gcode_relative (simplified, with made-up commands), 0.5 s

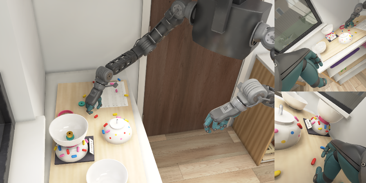R 573 -417 39, 2 0 -100, 100 5 2, 21, tips 17 22 106, 17 71 107, 6 43 74, -10 40 66. L 518 242 313, 0 0 -100, -77 64 0, 40, tips 15 -19 125, 23 -74 125, 6 -74 125, -10 -40 66. Base. Camera 1408 492 1183, -62 -46 -63, -62 78 4

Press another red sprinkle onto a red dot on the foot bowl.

T1 G91 G1 X8.2 Y14.1 Z-26.6 A0.0 B0.0 C-1.0 S20.9
T2 G91 G1 X0.0 Y0.0 Z0.0 A0.0 B0.0 C0.0 S39.8
